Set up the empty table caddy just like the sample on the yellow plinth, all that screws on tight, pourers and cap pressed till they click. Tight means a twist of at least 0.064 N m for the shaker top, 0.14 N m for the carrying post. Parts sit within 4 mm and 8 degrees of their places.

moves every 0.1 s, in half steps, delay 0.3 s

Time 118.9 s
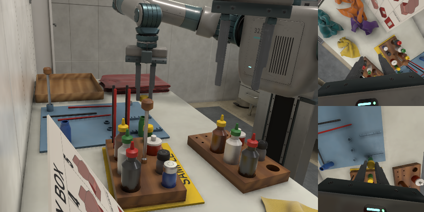C520 R494576475500600500600500505030e470497556 L539535383500600500402499520057e624469365

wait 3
R503508492
R502520484
R503542478
R503558478
R502562484
R501556492
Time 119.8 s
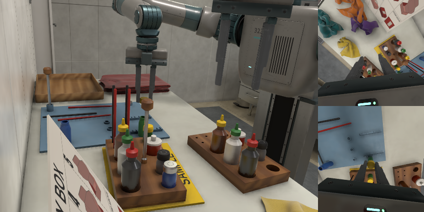C520 R494579473500600500600500505030e469499554 L540535383499600500402499520057e624469365

R502546496
R502538500
R502530500
R502524500
R502518502
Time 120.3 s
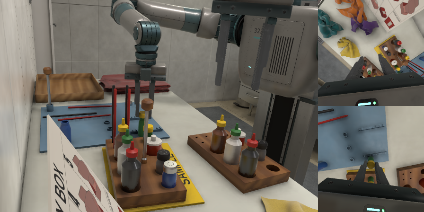C520 R494590471500600500600500505030e468505550 L539535383499600500402499520057e624469365

hold
hold
hold
R502500502
R502482502e502484496
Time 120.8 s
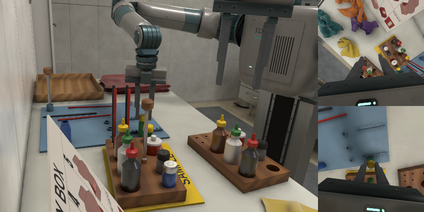C520 R494592471500600500600500505030e468506550 L540535383499600500402499520057e623469365

R508454503
R518426502
R542422501
R570436500
R603454498
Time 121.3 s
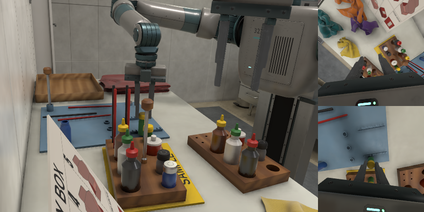C520 R495587471500600500600500505030e469503550 L539535382500600500402500520057e624469365

R631466498
R649474500e514464415
R657480501
R661486501
R663492499
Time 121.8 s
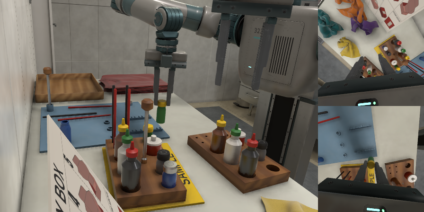C520 R515577470500600500600500505030e470495541 L539535383500600500402500520057e624469365

R663498499
R659502499e558480352
R641508501
R617516502
R582524502
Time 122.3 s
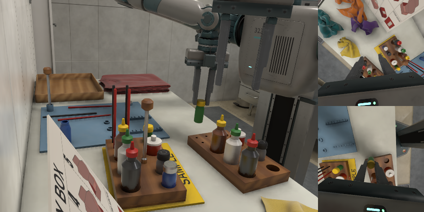C520 R547575470499600500600501505030e478489514 L540535382500600500402500520057e624468365

R552530502
R526524503
hold
R504504502
hold
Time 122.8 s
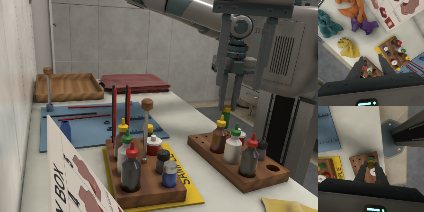C520 R564580470500600500600500505030e487490496 L540535382499600500402499520057e624469365

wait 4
R500500502
hold
R500500504
R500500504
hold
hold
hold
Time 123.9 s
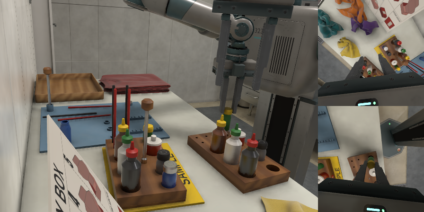C520 R564581470500600500600500505030e487491496 L540535382499600500402499520057e624469365

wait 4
R502510500498500502500
R502524500
R502532500
R502534500498500500500
R502532502
R502532504
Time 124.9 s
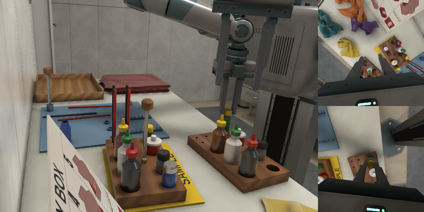C520 R564583470500600500600500505030e487494494 L540535382499600500402499520057e624469365

R502528502e494522497
R502526502e498518496
R500518502
hold
hold
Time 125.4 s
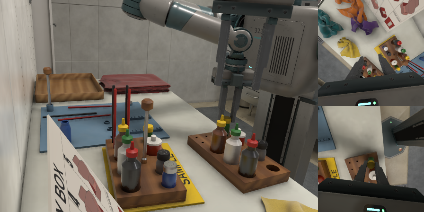C520 R564590470500600499600500505030e487499493 L540535382499600500402499520057e624468365

hold
R500500502500500500514
R500500502500500500512
hold
hold
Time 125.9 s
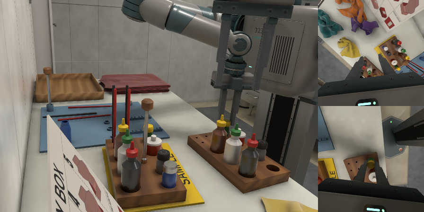C520 R564591470500600499600500505030e487500493 L540535382499600500402499520057e624468365

R502496502
R502482502
R500464502
R495444505500498500500
R487432509500492500500
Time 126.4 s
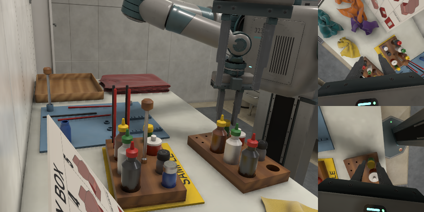C520 R564591470500600499600500505042e487499493 L540535382499600500402499520057e624468365

R464442518500482500500
R438460527500470500508
R405484539500454500500e438500630
R377500552500440500500e430516665
R362510562502432500500e431526687
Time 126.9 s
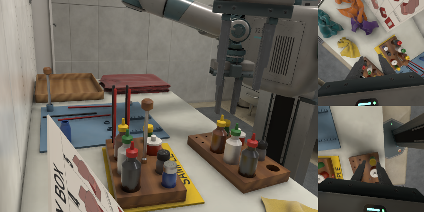C520 R559580471500600499599500514042e483491502 L540535382499600500402499520057e624468365

R357514567502428500500e442532699
R358516574502424500500e460536699
R362516578500422502500e476536699
R367516587500422502500e493536697
R370516595500422502500e509532692
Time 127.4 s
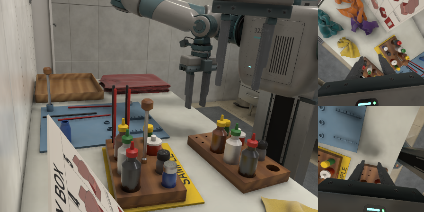C520 R532582483501600499583499556050e471496538 L539535383499600500402499520057e624468365

R377516604502422502500
R384516611502422502500
R391516618502422502500
R399518623500422502500
R406518630500422502500e572534660
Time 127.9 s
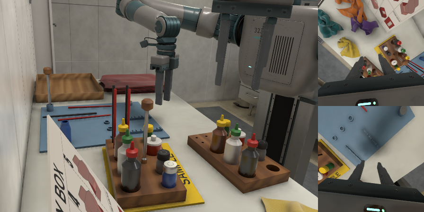C520 R506585502501600500541500591050e472503579 L539535383499600500402499520057e624468365

R411516634500424502500
R417514635502424502500
R423514636502426502500
R435520623502434502500
R447524602502446502500
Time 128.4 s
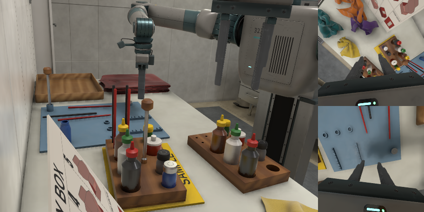C520 R486589528501600499489501599050e487511613 L539535383499600500402499520057e624469365

R463530572502462502500
R477532544502478502500
R489524521502488502500
R497512508
hold
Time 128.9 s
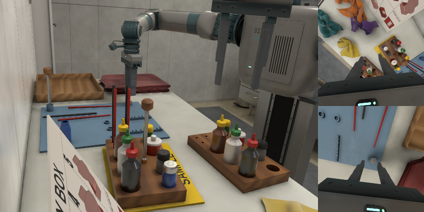C520 R476595547501600500455501589050e500517628 L539535383499600500402499520057e623469365

hold
hold
hold
hold
hold
hold
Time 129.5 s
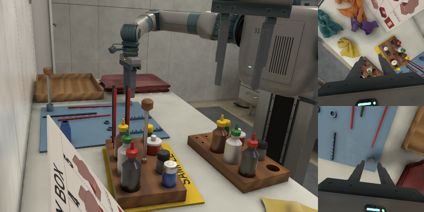C520 R475597548500600500453500588050e501518629 L539535383500600500402500520057e623469365

R504496497
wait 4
R502510500
R502522498
R502536498
R502544500
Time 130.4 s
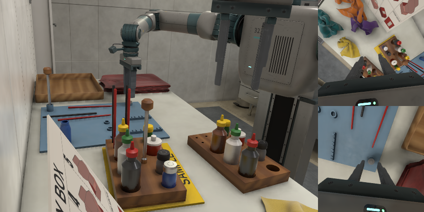C520 R475597548500600500453500588050e500517628 L539535383500600500402500520057e623469365

R502542500
R502536500
R502522500
hold
hold
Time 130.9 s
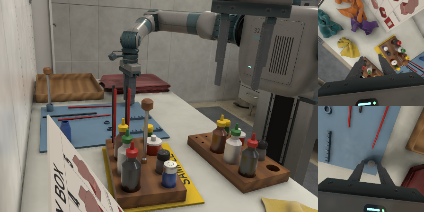C520 R475605548500600500453500588050e499518627 L539535383500600500402500520057e623469365

R502498500500500500460
R502498500500500500460
R502498500500500500460
hold
hold
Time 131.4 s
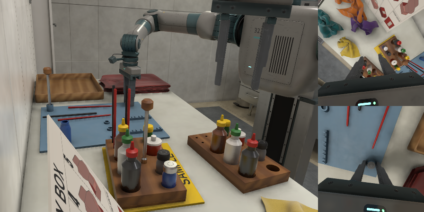C520 R475607548500600500453500588032e499518627 L539535383500600500402500520057e623469365

hold
R502480498
R501462494
R494444481
R487436460500496500500
R471440426500492500500e442470433
R455448392500488500500e418460397
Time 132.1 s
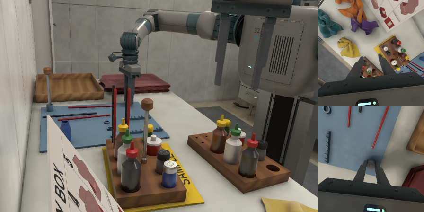C520 R475602547500600500453500588032e499518627 L539535383500600500402500520057e623469365

R443454368500486500500e407452372
R439456356500486502500
R439454352500486502500
R439456350500486502500
R440456348498484502500e440462348
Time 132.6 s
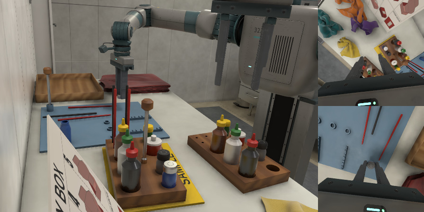C520 R466592527501600500446500584032e484511608 L539535383500600500402500520057e623469365

R438456348498484502500
R438456348498484502500
R438458348498486502500
R438458348498486502500
R437456349500484502500e488484333
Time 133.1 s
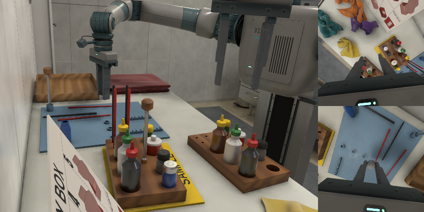C520 R452583496501600501438500578032e472503578 L539535383500600500402500520057e624468365

R437456349500484502500e498486329
R439458354500484502500e509492326
R445468369498486502500e515504341
R455480392498490504500e519508361
R469500426498492504500
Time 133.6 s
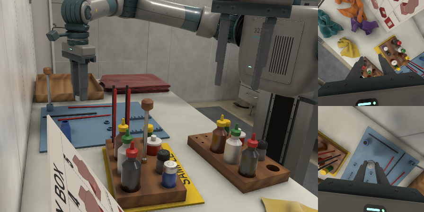C520 R439575465501600501430501571032e469500544 L539535383500600500402500520057e624468365

R481516455
R490520481
hold
hold
hold
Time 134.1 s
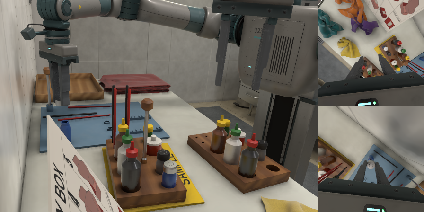C520 R433575449500600500426500567032e472502525 L540535382499600500402499520057e624468365

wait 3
R502498504
hold
R502498504
hold
hold
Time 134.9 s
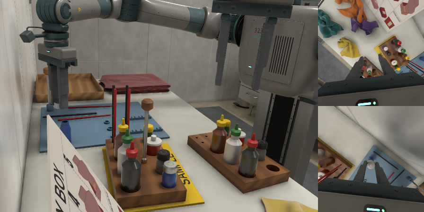C520 R432576449500600500426500567032e472502525 L540535383499600500402499520057e624468365

R502498502
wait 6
R507508507
R511520511
R514544516
R514560516
R511562511
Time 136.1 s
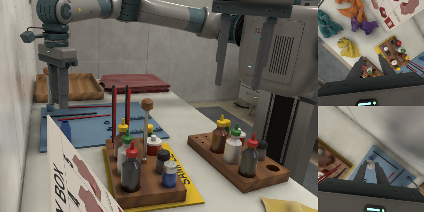C520 R433577450500600500426500567032e472503526 L540535383499600500402499520057e624468365

R505550507
R504536502
R504526500
hold
R502508502
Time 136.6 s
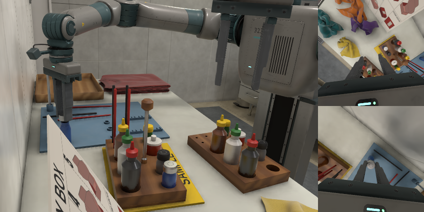C520 R434588452500600500426500567032e470508529 L539535383499600500402499520057e624468365

R502502502
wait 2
R502506502500520500500
R502508502500546500500
R502510502500582500500
R502510502500610500500
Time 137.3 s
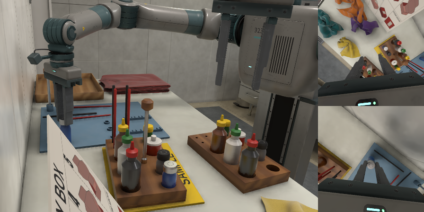C520 R434590452500600500426500567032e470509528 L540535383499600500402499520057e624468365

R502510502500630500500e502498486
R502510502500638500500e502498486
R502510502500642500500e503494490
R502510502500644500500
R502510502500644500500
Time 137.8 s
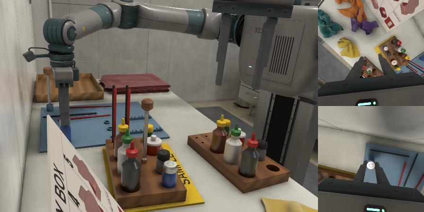C520 R434590452500600500481500598032e471508528 L540535383499600500402499520057e624468365

R502510502500644500500
R502510502500642500500
R502510502500642500500
R502510502500644500500e504492486
R502510502500644500500
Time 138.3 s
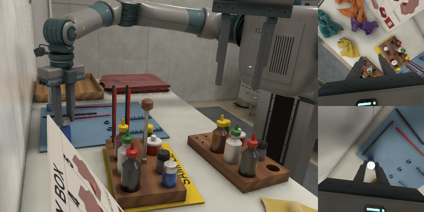C520 R434590452500600500572500569032e471506527 L540535383499600500402499520057e624468365

R502510502500644500500
R502510502500638500500
R502510502500618500500
R502510502500594500500
R502510502500558500500
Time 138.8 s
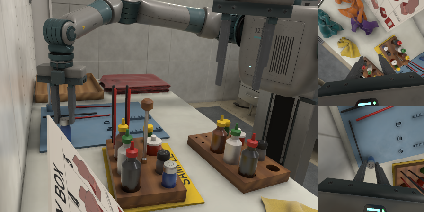C520 R434590452500600500597500476032e472503526 L540535383499600500402499520057e624468365

R502510502500530500500
hold
hold
hold
hold
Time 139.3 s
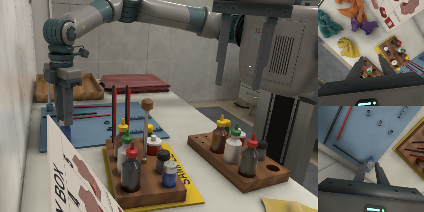C520 R434590452500600500573500432032e472503526 L540535383499600500402499520057e624468365

R502510502500500500514
R502510502500500500512
R500502502
hold
R502492502500490500500
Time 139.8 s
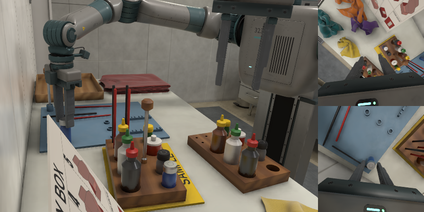C520 R434592452500600500573500431044e472503526 L539535382500600500402500520057e624468365

R502492502500470500500
R502492500500438500500
R502490500500404500500
R504490500500380500500
R504492502500366500500e499512492
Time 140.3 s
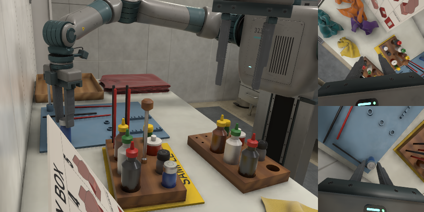C520 R434591452500600500582500442044e472503526 L540535383499600500402499520057e624468365

R502496502500360500500e501510494
R502498502500358500500
R502500502500358500500
R502500502500358500500
R502498502500358500500
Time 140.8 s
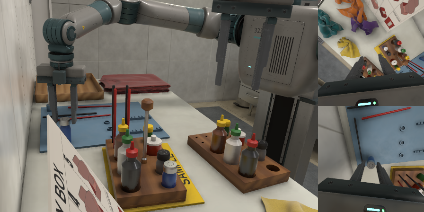C520 R434590452500600500592500538044e471505527 L540535383499600500402499520057e624468365

R502498502500358500500
R502498502500358500500
R502498502500358498500
R502498502500358500500e501508492
R502498500500358500500
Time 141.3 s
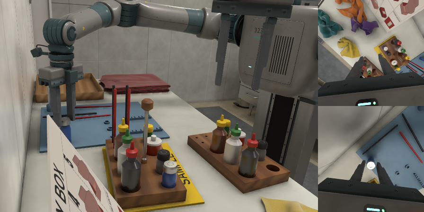C520 R434590452500600500527500596044e471508528 L540535383499600500402499520057e624468365

R502498500500372500500
R502496500500394500500
R502498500500426500460
R504498502500458500460
R502498502500482500461
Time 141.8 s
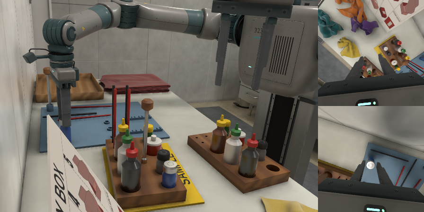C520 R434590452500600500439500579044e471509528 L540535383499600500402499520057e624468365

R502498502
R502500502500510500500
R502504502500532500500
R502508502500562500500
R502510502500596500500
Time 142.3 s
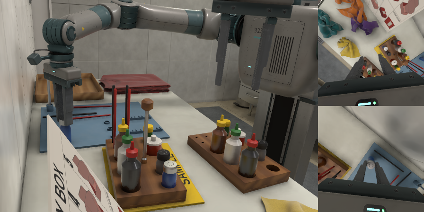C520 R434590452500600500426500568032e470509528 L540535383499600500402499520057e624468365

R502510502500622500500
R502510502500636500500e502498486
R502510502500640500500
R502510500500642500500
R502510502500644500500
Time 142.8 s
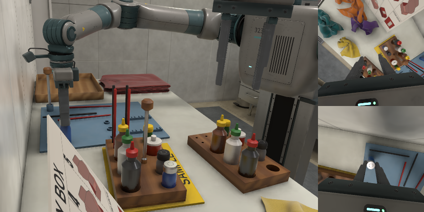C520 R434590452500600500481500598032e471509528 L540535383499600500402499520057e624468365

R502510502500644500500
R502510502500644500500
R502510502500644500500e503494490
R502510502500644500500
R502510502500644502500
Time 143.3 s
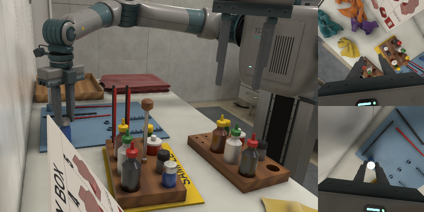C520 R434591452500600500572500569032e471507527 L540535383499600500402499520057e624468365

R502510502502642502500
R502510502502642500500
R500510502500630500500
R500510502500608500500
R502510502500576500500
